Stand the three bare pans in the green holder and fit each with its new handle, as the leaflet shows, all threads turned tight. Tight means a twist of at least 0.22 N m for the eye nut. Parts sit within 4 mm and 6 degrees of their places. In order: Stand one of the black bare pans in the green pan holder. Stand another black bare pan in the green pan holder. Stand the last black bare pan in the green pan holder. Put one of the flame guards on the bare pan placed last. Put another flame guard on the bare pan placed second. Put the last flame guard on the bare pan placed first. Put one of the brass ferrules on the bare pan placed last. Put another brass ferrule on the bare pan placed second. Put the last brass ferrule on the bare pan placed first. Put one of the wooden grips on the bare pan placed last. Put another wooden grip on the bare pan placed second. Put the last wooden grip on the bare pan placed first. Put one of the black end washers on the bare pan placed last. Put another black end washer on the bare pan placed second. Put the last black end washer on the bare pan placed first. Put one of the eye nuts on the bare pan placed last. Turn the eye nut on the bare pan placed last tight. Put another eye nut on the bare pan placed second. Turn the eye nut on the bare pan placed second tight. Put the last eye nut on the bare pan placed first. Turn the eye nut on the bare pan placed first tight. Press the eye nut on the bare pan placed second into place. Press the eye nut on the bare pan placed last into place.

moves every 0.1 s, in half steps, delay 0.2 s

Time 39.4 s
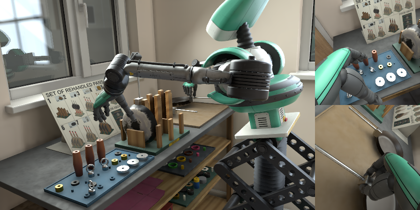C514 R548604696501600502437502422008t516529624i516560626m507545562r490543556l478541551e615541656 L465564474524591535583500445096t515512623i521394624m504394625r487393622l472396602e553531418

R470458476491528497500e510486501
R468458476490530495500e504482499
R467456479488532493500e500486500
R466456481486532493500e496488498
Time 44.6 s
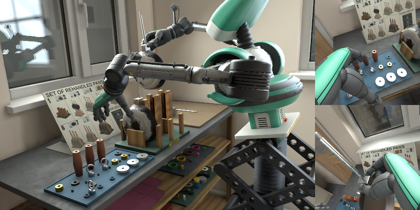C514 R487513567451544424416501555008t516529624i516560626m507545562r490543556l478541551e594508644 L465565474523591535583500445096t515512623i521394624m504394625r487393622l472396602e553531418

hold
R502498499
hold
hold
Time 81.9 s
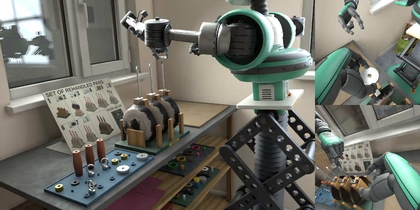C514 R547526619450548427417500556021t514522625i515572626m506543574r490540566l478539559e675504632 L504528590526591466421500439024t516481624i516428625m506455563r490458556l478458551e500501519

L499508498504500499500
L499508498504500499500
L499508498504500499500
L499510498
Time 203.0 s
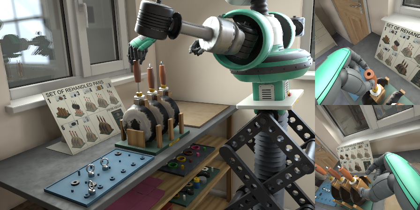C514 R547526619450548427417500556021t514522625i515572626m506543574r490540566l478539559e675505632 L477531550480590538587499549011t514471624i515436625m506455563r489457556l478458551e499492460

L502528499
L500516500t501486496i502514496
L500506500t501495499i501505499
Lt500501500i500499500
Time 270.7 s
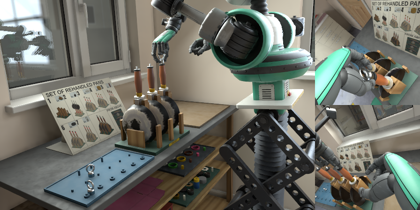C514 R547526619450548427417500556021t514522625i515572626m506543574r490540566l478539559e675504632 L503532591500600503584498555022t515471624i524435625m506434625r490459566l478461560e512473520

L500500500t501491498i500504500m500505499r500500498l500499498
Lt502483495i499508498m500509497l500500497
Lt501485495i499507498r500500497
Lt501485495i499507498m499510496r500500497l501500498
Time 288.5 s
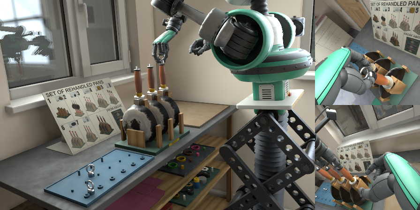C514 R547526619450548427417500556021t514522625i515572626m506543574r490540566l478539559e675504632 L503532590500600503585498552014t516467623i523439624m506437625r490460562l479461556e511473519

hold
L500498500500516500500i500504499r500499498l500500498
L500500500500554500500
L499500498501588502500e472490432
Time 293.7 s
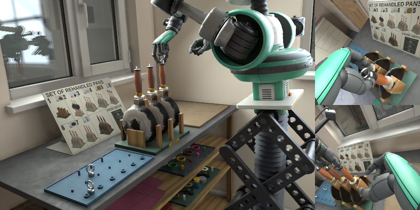C514 R547526619450548427417499556021t514522625i515572626m506543574r490540566l478539559e675504632 L503532590501600503587498550016t515468624i523438625m506437625r490460566l478460559e511472518

Lt500490497i499505499m499507498r500500497l501499498
Lr500500497l500500498
Lr500500497l500500498
Lt501489497l500500498
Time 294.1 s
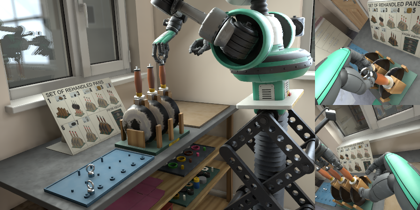C514 R547526619450548427417500556021t514522625i515572626m506543574r490540566l478539559e675504632 L503533590501600503587498549013t516467624i524439625m506438625r490460562l479460556e511472518

L500498500500506500500r500499497l500499498
L500498500500538500500e493490474
L500500500501576502500
L499500498502600503500t499489496m500505498r499499499l500499498e469494420
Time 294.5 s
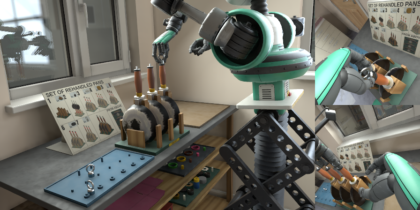C514 R547526619450548427417500556021t514522625i515572626m506543574r490540566l478539559e675504632 L503532590501600503588498548014t516467624i524439625m506438625r490460559l479460553e511472518

L501500497502606503500t498487496i499506498m500506498
L499500498501606502500t498485495i499507498m500507497r500499499
L499500498501604502500t499483494i499508497m500508496r500499499e466530408
L500500500501604502500t499483494
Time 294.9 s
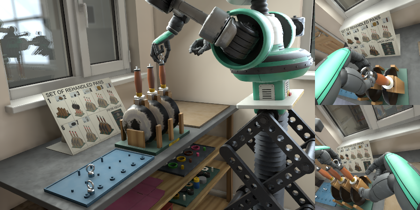C514 R547526619450547427417499556021t514522625i515572626m506543574r490540566l478539559e675504632 L504533590500600503599500486013t517467624i524439625m505438625r490458557l478458551e506471503

L500500500502604503500r500499499e473546422
L499498498504604502500
L499498498503602501500
L497498499503600501500
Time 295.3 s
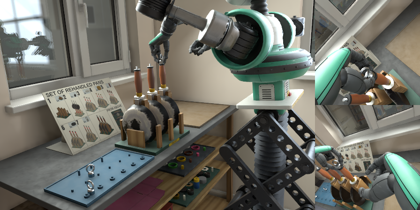C514 R547526619450548427417499556021t514522625i515572626m506543574r490540566l478539559e675504632 L504533590500600502563501422012t517467624i524440625m505439624r490457556l478458551e499479486

L498498501501600502500
L498500501501602502500e479566523
L498500501503604501500t498484494m501508497
L500498500502606499500
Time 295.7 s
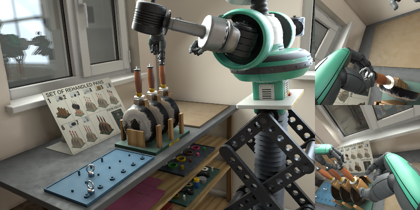C514 R547526619450548427417499556021t514522625i515572626m506543574r490540566l478539559e675504632 L503533590499600502495502400012t517467624i524440625m505439624r490457556l478458551e495491481

L501498502500606500500
L501498502500606500500e509518594
L503498501500606500500t498485495i498506498m499507497
L503498501499606503500t499493498i499503499m500503499e529496610
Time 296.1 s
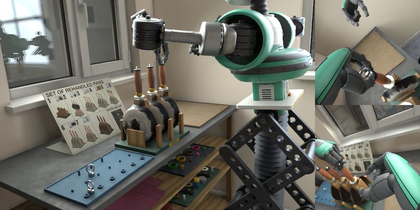C514 R547526619450548427417500556021t514522625i515572626m506543574r490540566l478539559e675504632 L503533590500600503428502431013t516467624i524440624m507438625r490457556l478458551e493502493

L503498501499604503500t500501500i501500500m501500500
L503498501498576501500i501499500m501499500
Lt500501500i500498500m500498500
L501498497498476501500t500502500i500497500m500498500e489496476
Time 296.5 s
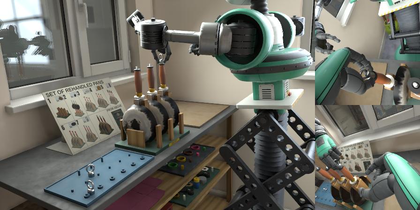C514 R547526619450548427417499556021t514522625i515572626m506543574r490540566l478539559e675504632 L503533590500600504400500499015t516468624i524439625m507437625r490457556l478458551e498502514

L499500496497426499500t500503500i500496500m500497500
L499500496498396497500i500498500e464504397
L499498498499386496500t499502500i500498500r500501502l500501501
L502498499501386497500t499502500m499499500r500502504l500502504
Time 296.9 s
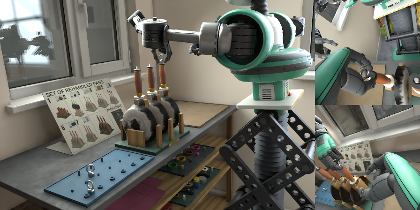C514 R547527619450547427417500556021t514522625i515572626m506543574r490540566l478539559e675505632 L503533591500600503400500490020t517471624i524436625m507435625r490457556l478458551e497502512

L502500499499386496500i500498501l500501503e492478400
L502498499501390494500r500501506l501501505
L502498499502394496500t499501500
L503500501501396497500r500500504l501501504
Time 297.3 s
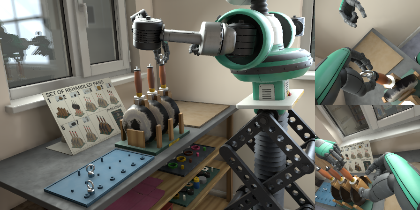C514 R547526619450548427417500556021t514522625i515572626m506543574r490540566l478539559e675504632 L503533590499600501439501421025t516473624i524434625m506433625r490459559l478460554e493500491

L501498502501398497500i499499500l500500502e516442477
L501498502501400497500r500500502l500500502
L503500501501398497500
L501498502499394498500e521442546
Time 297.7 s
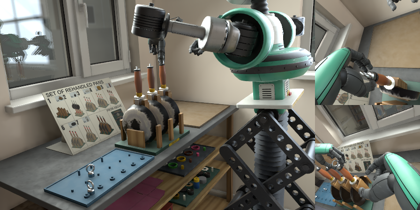C514 R547526619450548427417499556021t514522625i515572626m506543574r490540566l478539559e675504632 L503532590501600502509502400026t515474624i524433626m506433625r490459564l479461558e495490481

L501498502499390498500
L500498500497388499500
L500500500497386499500e534458597
L501500502497386499500t500498500i500504500m500503500
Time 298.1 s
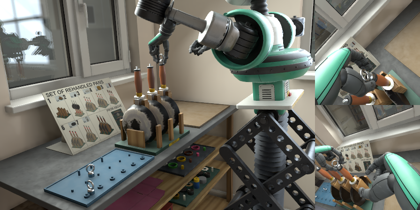C514 R547526619450548427417499556021t514522625i515572626m506543574r490540566l478539559e675504632 L503532590502600503575501434027t515474624i523432626m506433625r490459566l479461559e499479489

L501498502497386499500i500502500m500501500
L502500499496396498500t501491499i500505499m500504499r500500499l500500499e534500590
L502500499497436499500t500499500i500501500m500501500r500500501l500500501
Lt500495499i500504499m500504499r500500499l500500499
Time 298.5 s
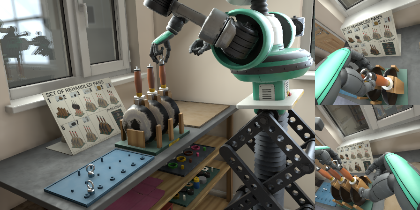C514 R547526619450548427417499556021t514522625i515572626m506543574r490540566l478539559e675504632 L503532590501600503600499509023t515473624i523434626m506434625r490459566l479461559e506474509

Lt501491497i499506498m500506498r500500497l501500497
Lt501488496i499507498m500507497l501500497
Lt501486495i499506498m500508496r500500497l501499497
Lt500489497i500504499m500507497r500500497l501500498
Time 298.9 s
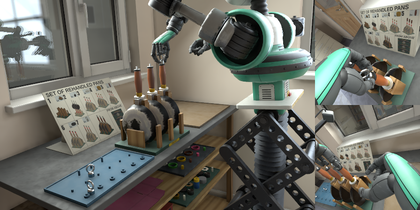C514 R547526619450548427417500556021t514522625i515572626m506543574r490540566l478539559e675504632 L503532590500600503593499536016t515468623i523439624m506436625r490459564l479461558e509474515

Lt500491498i500503500m499507498l500500498
Lr500500497l500500498
Lt500490497m500508498l500500498
Li499504499r500499497l500499498
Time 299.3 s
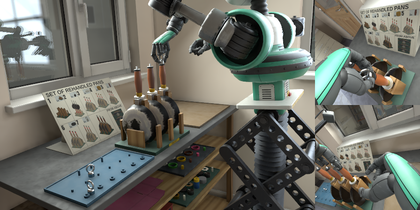C514 R547526619450548427417500556021t514522625i515572626m506543574r490540566l478539559e675504632 L503533590500600502593499536014t516467623i523441624m506436625r490460560l479460555e509474516

hold
hold
Lt500489497m499508497r499499499l500499499
hold
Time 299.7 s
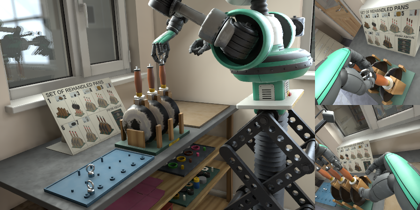C514 R547526619450548427417500556021t514522625i515572626m506543574r490540566l478539559e675504632 L503532590500600502593499536014t516468623i523441625m507437625r490459557l479459552e509474516

L500502500
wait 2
L500500500500544500500t500486495i500505498m500509496r500499499
L500502500500590500500t500484495i499506498m500510496e471496426
L501500497501612502500t500483495m500511496
L499500496501614502500
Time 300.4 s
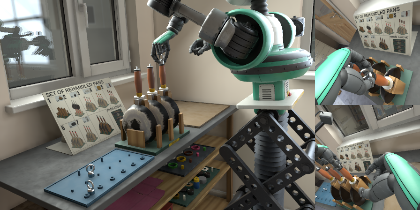C514 R547526619450547427417500556021t514522625i515572626m506543574r490540566l478539559e675504632 L503533591501600502599499516012t516467623i523442624m506437625r490458556l478459551e508474513

L498500497501614502500t497486495e466532400
L499500498501612502500
L499500498502612503500
L497500499503610501500e479552438
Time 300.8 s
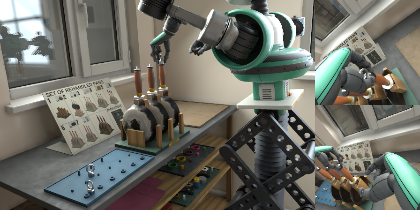C514 R547526619450548427417499556021t514522625i515572626m506543574r490540566l478539559e675504632 L504533590501600501580500439010t519465623i523443624m506438625r490457556l478459551e500477494

L497500499503606501500t495486495
L497500499503604501500
L497500499503606501500e478576510
L497500502503608501500t494486495i500504498
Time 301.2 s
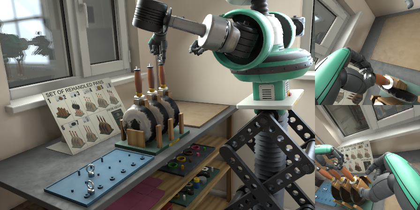C514 R547526619450548427417499556021t514522625i515572626m506543574r490540566l478539559e675504632 L504533590500600501514501401010t519465623i523443624m506438625r490457556l478459551e496487482

L497500502501610502500
L498500504501612502500t496487495m500509496e499528579
L498500504501614502500t497493498i499501500m500504499
L498500504501614502500t499500500i499500500m499500500
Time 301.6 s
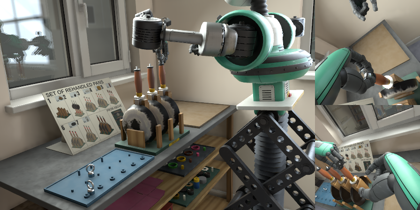C514 R547526619450548427417499556021t514522625i515572626m506543574r490540566l478539559e675505632 L504533590499600501441500419009t519466623i523444623m506439625r490457556l478459551e492500488

L499500503502586499500t499501500i500499500m500499500
L502498503499542498500t498502500i500498500m500498500
L500498500499482498500t498502500i500498500m501498500e496494486
L500498500500428500500t498503500i500497500m500497500
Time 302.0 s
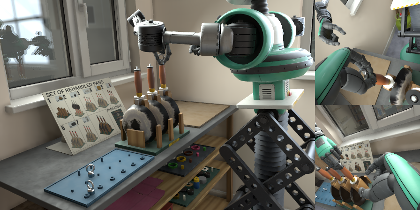C514 R547526619450547427417500556021t514522625i515572626m506543574r490540566l478539559e675504632 L504533590500600503404500474012t521467624i523442624m506437625r490457556l478459551e495504506

L498498497499396498500t499504500i500497500m500497499
L498498497501388497500t499503500i500497500m500498499e491480401
L499498498501388497500t500501500
L501498502501392497500
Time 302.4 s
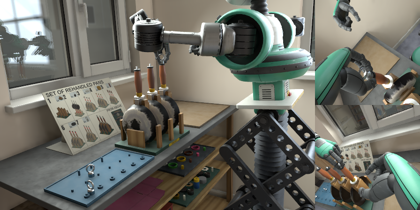C514 R547526619450548427417499556021t514522625i515572626m506543574r490540566l478539559e675504632 L504533590499600501429500429020t519471624i523438624m506433625r490457556l478459551e493503497

L501498502502394499500t498501501i500497501r500500503l500501502
L501498502502396499500t497502501i500496501m500500501r500501504l500502505e514444474
L502498499502396499500r500502507l500501504
L502498499502394499500t498501500r500501504
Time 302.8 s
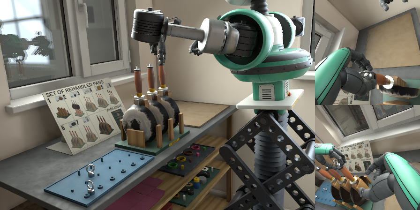C514 R547526619450548427417500556021t514522625i515572626m506543574r490540566l478539559e675504632 L503533590500600501499501400023t518472624i523436625m506433625r490458558l478459552e493495483

L500498500502390499500t499501500i501499501r500499503l501500502e519446547
L499498503499388498500r500500502
L499498503499386498500i500499500r500500502l500500502
L499498503497386499500l500500502e533460598
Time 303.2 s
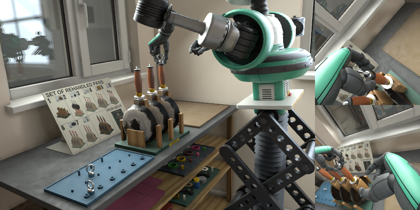C514 R547526619450548427417500556021t514522625i515572626m506543574r490540566l478539559e675504632 L504533590501600502569501428026t515474625i524433626m506433625r490458563l478460557e497484486

L500498500497386499500r500501501
L502496499497386499500r500501501
L502500499497386499500r500501501e542492594
L502500499496386498500l501501501e555482588
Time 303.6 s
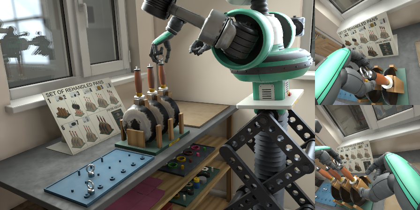C514 R547526619450548427417499556021t514522625i515572626m506543574r490540566l478539559e675504632 L503533590501600503600499501027t515474625i523432625m506433625r490459565l478460559e503476505

L503498501499396498500e561474575
L503496501499436498500
Le518492517
hold
